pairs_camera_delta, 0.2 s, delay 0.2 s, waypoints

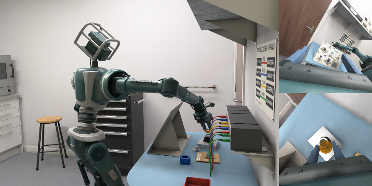R 422 223 1513, 41 83 37, 54 10 -83, 41. L -128 -102 1972, 90 10 -42, -39 -25 -89, 110. Base. Camera 528, -3 -99 -12

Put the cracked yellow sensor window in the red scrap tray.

R: position x=-41 y=-18 z=-93 rotation rx=-0.6 ry=+13.4 rz=+4.8 grip=-5 | L: position x=+0 y=-1 z=-1 | base forward=+0 left=+0 turn_left=+0.0
